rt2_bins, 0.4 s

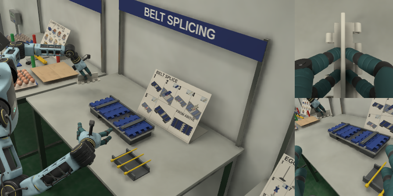R 451 -261 263, 30 92 -26, 94 -34 -11, 112, tips 19 -66 131, 19 66 131, -19 66 131, -19 -66 131. L 512 541 140, 48 12 -87, 25 -97 0, 0, tips 18 7 130, 19 -9 131, -19 -8 131, -19 7 131. Base. Camera 333 -1264 1003, 28 82 -49, 96 -29 6

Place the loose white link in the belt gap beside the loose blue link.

0 128 128 128 128 128 128 0 128 128 128 128 128 128 128 128 128 128 128 128 150 59 131 129 129 135 255 128 128 128 128 128 128 128 128 128 128 128 128 128 128 128
